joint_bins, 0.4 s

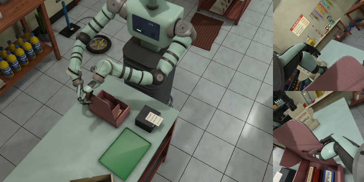R joints 45 34 -34 78 97 -50 70, 582 -59 970, -13 94 -33, 93 0 -37, 4, tips 11 29 104, 19 43 103, 0 48 103. L joints 68 11 -40 78 30 -90 80, 643 -27 1080, 42 -2 -91, -91 4 -42, 44, tips 13 -11 104, 17 -68 106, 3 -68 105. Torso joints 297. Base. Camera 1151 578 2180, -51 -30 -80, -53 85 2

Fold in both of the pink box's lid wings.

128 128 128 128 128 128 128 0 128 128 128 129 129 128 127 127 128 128 128 128 127 128 130 127 142 128 128 128 128 128 128 128 128 128 128 128 128 128
